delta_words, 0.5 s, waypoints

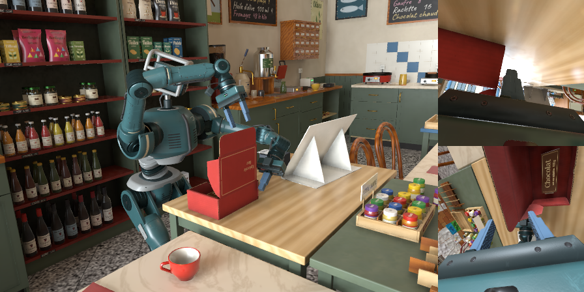R 68 221 1231, 30 91 -27, -69 41 60, 66. L 147 488 1249, -46 66 -59, 78 0 -63, 0. Base. Camera 544, -1 24 97, 100 4 0

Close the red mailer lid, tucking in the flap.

R right 10 down 9 away 4 tipaway 2 tipleft 1 L left 3 down 1 away 1 open 1 B500500500
